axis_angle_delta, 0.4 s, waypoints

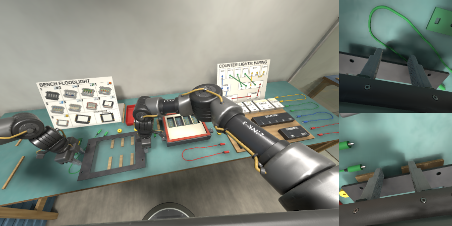R 462 111 901, -2 11 -99, -99 -15 1, 48. L 412 443 901, 1 -11 -99, 99 15 0, 49. Base. Camera 131 -3 1531, 67 -3 -74, -5 -100 0

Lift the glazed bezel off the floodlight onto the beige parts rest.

right position: -0.3 0.7 -0.1; rotation: 0.98 -0.07 -0.19 1.6; gripper: 4.8
left position: 0.0 -0.7 -0.2; rotation: -0.88 -0.25 -0.41 1.3; gripper: 4.8
base: 0.0 0.0 0.0
